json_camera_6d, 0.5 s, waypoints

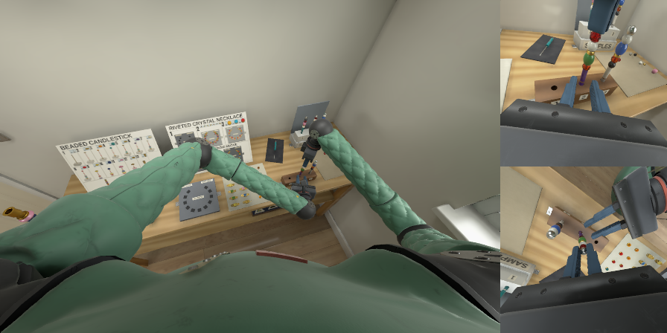R 275 -16 825, -2 62 78, -50 68 -55, 13. L 269 62 878, 17 -58 80, 98 14 -10, 26. Base. Camera 847, 0 -56 -83
{"right": {"position": [0.275, -0.016, 0.825], "rotation": [0.869, 0.399, -0.294, -0.495, 0.676, -0.546], "gripper": 0.013}, "left": {"position": [0.269, 0.062, 0.878], "rotation": [0.056, -0.800, -0.597, 0.984, 0.145, -0.103], "gripper": 0.026}, "base": [0.000, 0.000, 0.000]}

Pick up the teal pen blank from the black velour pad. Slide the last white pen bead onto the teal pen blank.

{"right": {"position": [0.277, -0.020, 0.823], "rotation": [0.869, 0.398, -0.296, -0.495, 0.673, -0.550], "gripper": 0.027}, "left": {"position": [0.269, 0.062, 0.879], "rotation": [0.056, -0.803, -0.594, 0.985, 0.143, -0.101], "gripper": 0.026}, "base": [0.000, 0.001, 0.000]}
